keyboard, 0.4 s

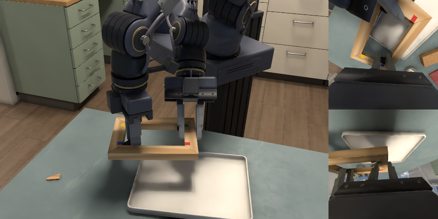R 57 423 582, 0 76 -65, 100 0 -1, 25. L -62 419 563, 1 100 0, 39 0 -92, 15. Camera 1316, 0 53 85, 100 0 0

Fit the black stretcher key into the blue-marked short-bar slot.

R> x25 L> z15
